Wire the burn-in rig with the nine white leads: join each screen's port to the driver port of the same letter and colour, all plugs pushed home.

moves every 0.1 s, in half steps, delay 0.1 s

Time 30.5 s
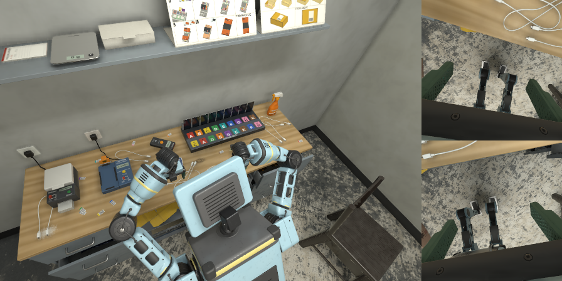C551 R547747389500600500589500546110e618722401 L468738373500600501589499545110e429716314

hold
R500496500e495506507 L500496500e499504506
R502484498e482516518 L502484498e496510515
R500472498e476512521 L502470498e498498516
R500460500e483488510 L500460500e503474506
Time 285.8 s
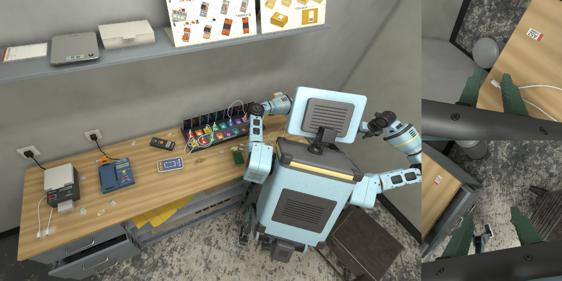C551 R742733453506597525597501475056e779707379 L684766521549585520435551443029e585722484

hold
hold
L500500500500500500503
L498504502506504503500
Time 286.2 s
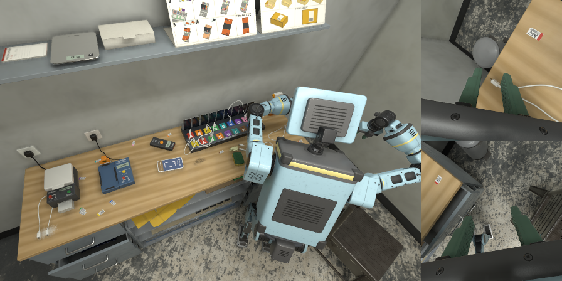C551 R742733453506597525597500475056e779706379 L684766521549585520435551443029e584722484

L494508503513508506500
L491512505523514509500
L485518508532522514508
L481526510541528521500
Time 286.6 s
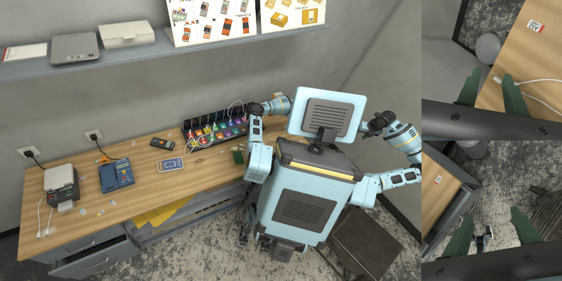C551 R742733453506597525597500475056e779706379 L682768522547585526430553452032e584722484

L479528513548532526505
L477530513548532530500
L477530513549532534506e502482498
L478530515549532536500
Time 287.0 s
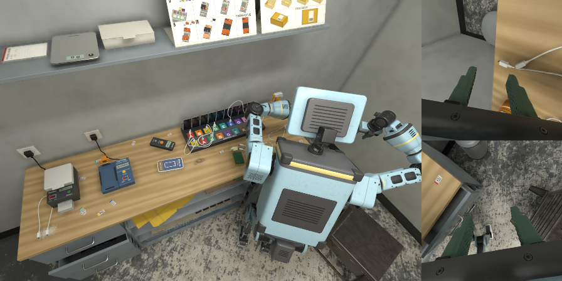C551 R742733453506597525597500475056e779706379 L678774525539581544413548488045e582720484

L477530513547530538504
L477534513543528537500
L481536510536524534500
L485542508528516529500
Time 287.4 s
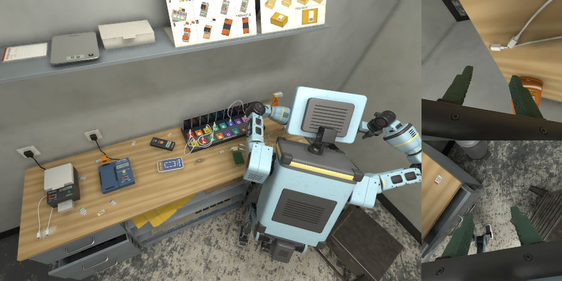C551 R742733453506597525597500475056e779706379 L673780528530571564405520523055e584718483

L491546505519510520500
L496544502509506511500
L496538502505502505503
L498530500
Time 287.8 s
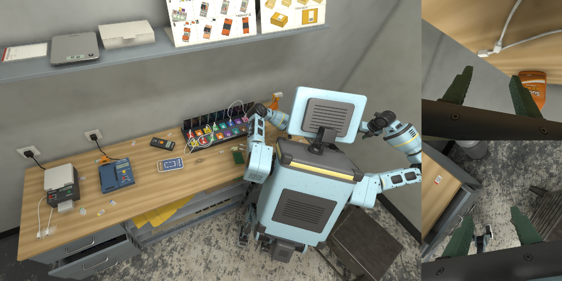C551 R742733453506597525597500475056e779706379 L671790529526565572406501533055e587722483

L500520500e506506499
hold
hold
hold
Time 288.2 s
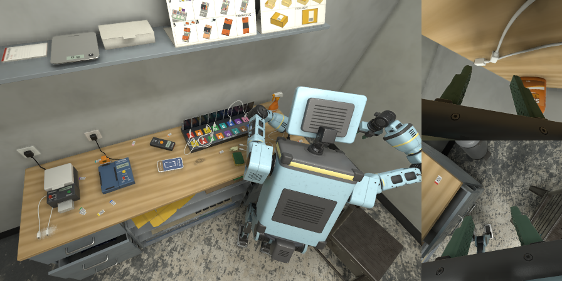C551 R742733453506597525597500475056e779706379 L671794529525564572406500534058e589724483

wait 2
L500504504500500500492
L503508510500500500473
L506514515
L505516522500500498460
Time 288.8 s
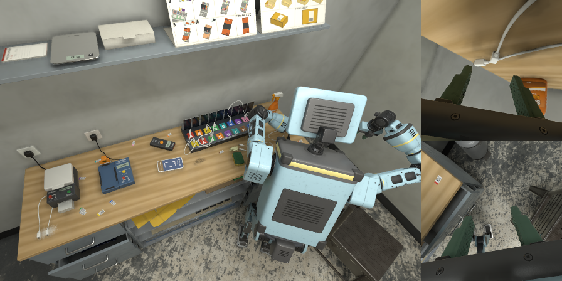C551 R742733453506597525597500475056e779706379 L671795531525564572406500533058e589725483

L505516522
L504514518500500500460
L505514509500500500467
L503514506
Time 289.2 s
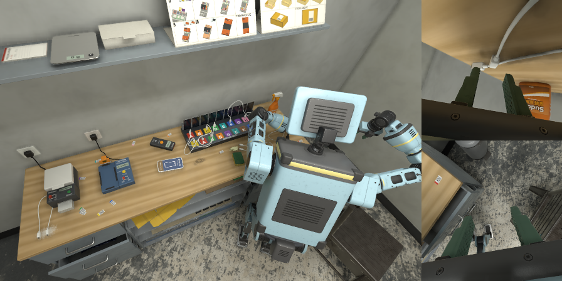C551 R742733453506597525597500475056e779706379 L672799535526564572406500533028e591728483

L500516502
L500520500
L500520498
L500514500
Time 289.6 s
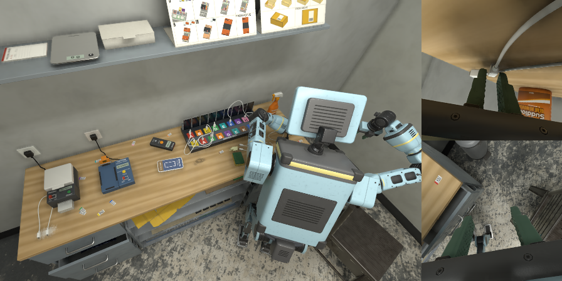C551 R742733453506597525597500475056e779706379 L673803535526564572406500533017e592731483

L500508502
L500510500
hold
hold
